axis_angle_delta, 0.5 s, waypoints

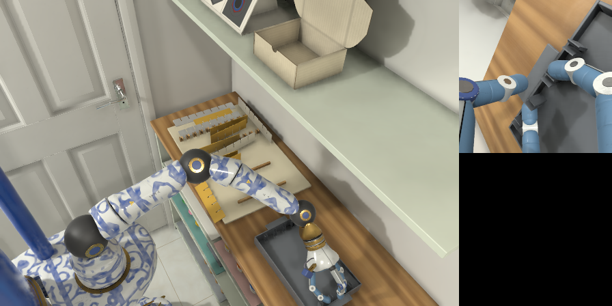R 557 -460 56, -7 -74 -67, 9 67 -74, 33, tips 0 -17 141, 28 6 145, -27 7 145. Base. Camera 41 -672 1126, 41 56 -72, 80 -60 -1

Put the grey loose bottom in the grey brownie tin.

position: -0.1 -0.2 -0.9; rotation: -0.99 0.03 0.10 3.5; gripper: 1.9; thumb: 0.0 0.1 0.0; index: -2.2 -0.3 -0.7; middle: 1.8 -0.3 -0.7
base: 0.0 0.0 0.0
